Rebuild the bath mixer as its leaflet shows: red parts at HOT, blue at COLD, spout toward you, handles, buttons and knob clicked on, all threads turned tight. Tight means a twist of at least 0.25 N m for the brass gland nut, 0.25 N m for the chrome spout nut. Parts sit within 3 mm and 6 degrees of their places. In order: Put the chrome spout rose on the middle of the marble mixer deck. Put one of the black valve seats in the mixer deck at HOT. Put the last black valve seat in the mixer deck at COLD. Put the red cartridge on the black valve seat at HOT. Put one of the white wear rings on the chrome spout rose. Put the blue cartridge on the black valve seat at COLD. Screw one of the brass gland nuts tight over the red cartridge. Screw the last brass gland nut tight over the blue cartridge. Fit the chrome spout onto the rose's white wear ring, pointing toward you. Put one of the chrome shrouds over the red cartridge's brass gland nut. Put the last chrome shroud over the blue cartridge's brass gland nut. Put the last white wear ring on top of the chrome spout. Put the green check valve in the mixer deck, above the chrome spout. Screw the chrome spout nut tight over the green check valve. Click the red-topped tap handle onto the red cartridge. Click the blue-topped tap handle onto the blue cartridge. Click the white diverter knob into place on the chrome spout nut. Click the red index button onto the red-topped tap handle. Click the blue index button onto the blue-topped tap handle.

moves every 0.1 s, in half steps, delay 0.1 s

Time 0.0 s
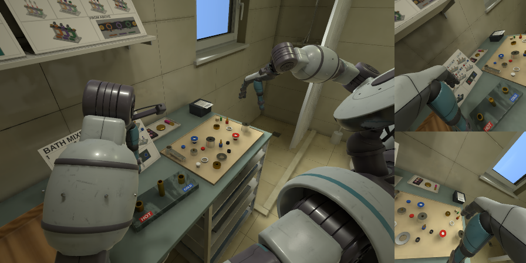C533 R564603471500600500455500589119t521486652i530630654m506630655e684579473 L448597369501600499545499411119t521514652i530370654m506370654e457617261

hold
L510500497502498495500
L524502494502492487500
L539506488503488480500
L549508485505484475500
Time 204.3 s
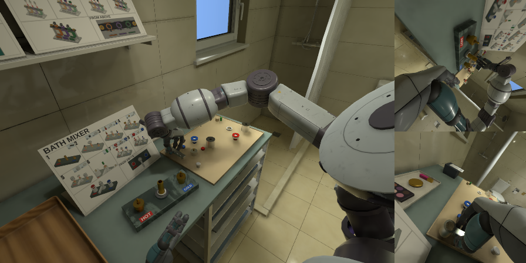C533 R468656453493600506566500575016t521536653i534572655m509574654e562573438 L485631335551447568502422437119t521514652i530370654m506370654e522705211

R502418444e500456487
R503434417498502496500e487452475
R503458396497502495500e478446464
R502472385e471450459
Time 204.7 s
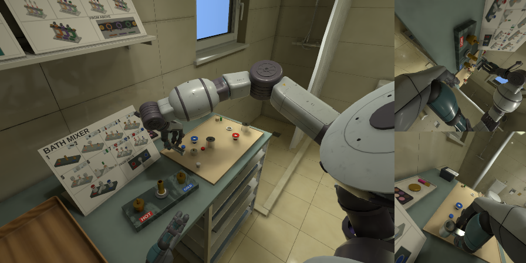C533 R469643438495600505567500574016t521536653i534572655m509574654e561563433 L485631335551447568502422437119t521514652i530370654m506370654e522705211

R503474383495500496500e472458461
R504476384495502496500e469450451
R505476386e467450447
R504476384497502495500e467464452
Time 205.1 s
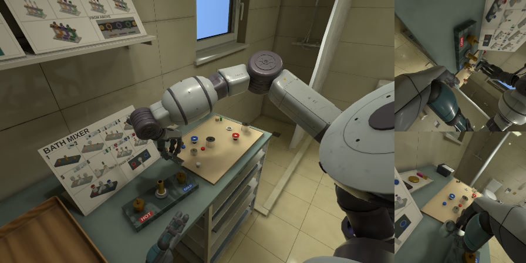C533 R469638415496600503567500574016t521536653i534572655m509574654e555553424 L485631335551447567502422437119t521514652i530370654m506370654e522705211

R505476382e466480457
R503478387495502496500e466484457
R502478394t504523493i497487495m499490495
R503482412495502496500
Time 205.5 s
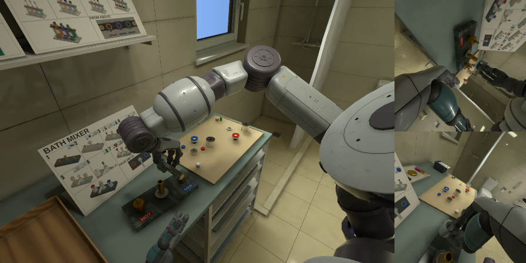C533 R470633392498600502568500573016t521536653i534572655m509574654e549549416 L485631335551447568502422437119t521514652i530370654m506370654e522705211

R502488428
R500504454
R502516474
R502522490
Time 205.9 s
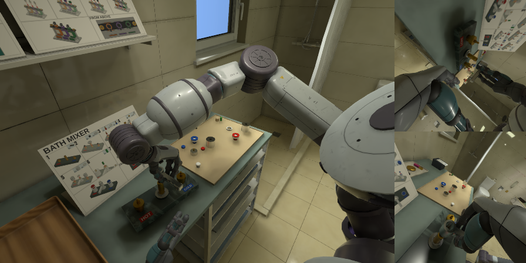C533 R470634381500600501569500573016t521536653i534572655m509573654e545549412 L485631335551447568502422437119t521514652i530370654m506370654e522705211

R500520496
R499512498
hold
hold
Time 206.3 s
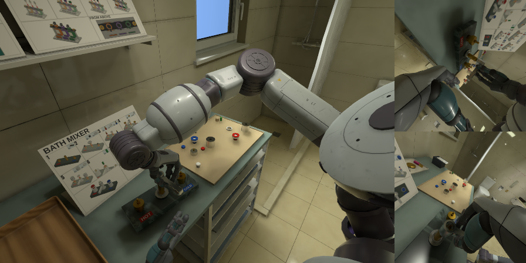C533 R470636380500600500569500573016t521536653i534572655m509573654e544551412 L485631335551447568502422437119t521514652i530370654m506370654e522705211

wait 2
R497506504500502500500
R495512507500504500500
R496518505
R498522501e496508500
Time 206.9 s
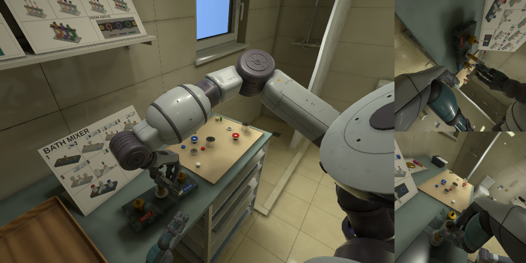C533 R469638381500600500570500572016t521536653i534572655m509573654e543552412 L485631335551447568502422437119t521514652i530370654m506370654e522705211

R500536500e490514498
R500546500e489520501
R500550500e488526502
R500546500e490524503
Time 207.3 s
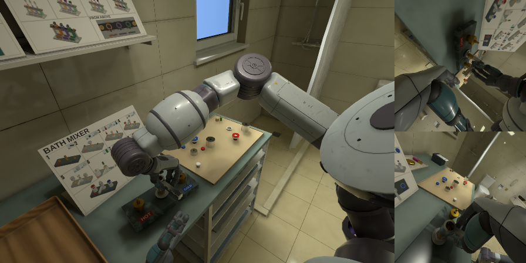C533 R469646381500600500570500572016t521536653i534572655m509573654e541556412 L485631335551447568502422437119t521514652i530370654m506370654e522705211

R501536502e493520504
R500520500e497512504
R502508499e497504499
hold
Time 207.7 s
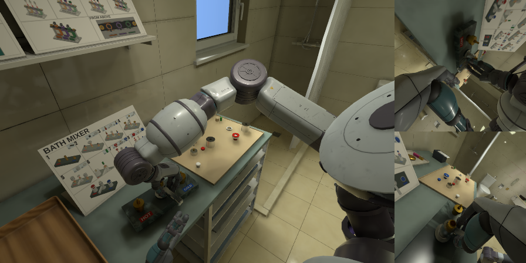C533 R469652381500600500570500572016t521536653i534572655m509573654e540559413 L485631335551447568502422437119t521514652i530370654m506370654e522705211

hold
hold
Ri497486494m499491496
hold
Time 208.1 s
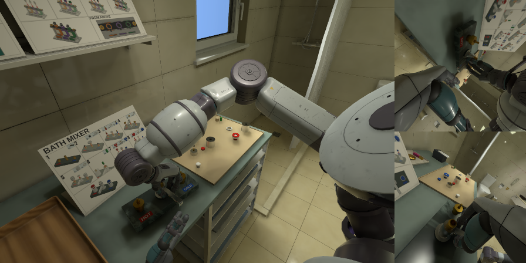C533 R469653381500600500570500572016t521536653i534572655m509573654e540559412 L485631335551447568502422437119t521514652i530370654m506370654e522705211

hold
Rt502512497i499493498m500495498
R500498500t501500500i501500500m501500500
Rt500499500m500501500
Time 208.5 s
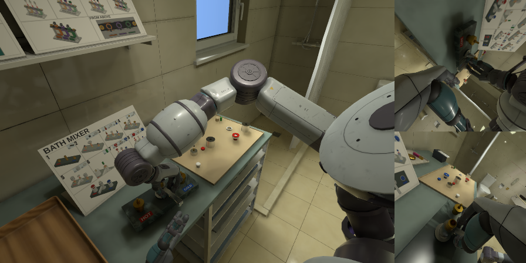C533 R469653381500600500570500572018t521535653i534573655m509574654e540559412 L485631335551447568502422437119t521514652i530370654m506370654e522705211

R500494500i500501500
R500484500t500500499m500501500
R501470502t500499500i499501500m500501500
R505448509500492500500t500496500i500505500m500506500
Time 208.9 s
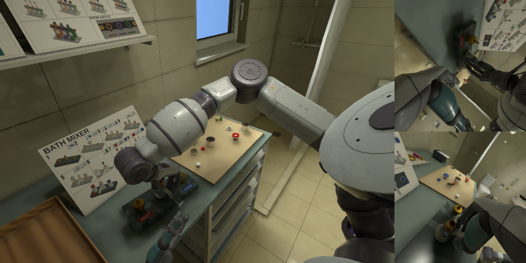C533 R469650381500600500570500572021t521533653i534574655m509575655e541557413 L485631335551447568502422437119t521514652i530370654m506370654e522705211

R512434523500480500500t500493500i500512500m500510500
R528444548500462500500t500491500i500515500m500513500e560454536
R541468571500446500500t500490500i500514500m500513500e583460558
R550492589499434498500t500490500i500512500m500512500e601474575
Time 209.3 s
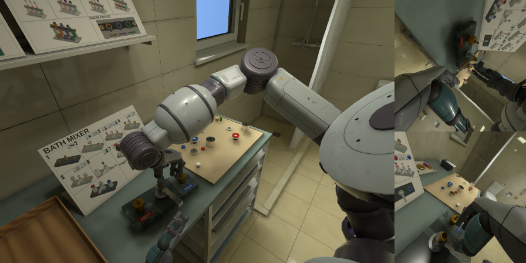C533 R474639390500600500550500587043t521524653i533588655m509588654e552549419 L485631335551447568502422437119t521514652i530370654m506370654e522705211

R554506596500430500500t500490500i500510500m500510500e615486583
R556512597500430500500t500494500e628496586
R556512597498430501500t500498500e641504585
R556512597498430501500t500501500e650514581
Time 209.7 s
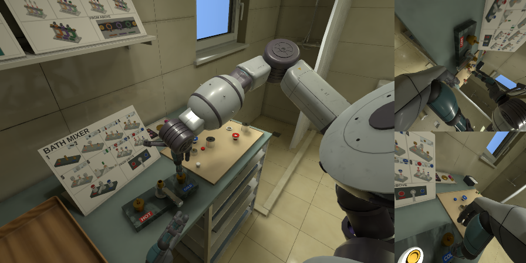C533 R485641409501600500502500600062t521516653i533598655m509598654e577548436 L485631335551447568502422437119t521514652i530370654m506370654e522705211

R556512600499428503500t500502500e661524575
R556514600501428502500e668536569
R557514599499430503500e674550559
R557514599498430501500e674556545
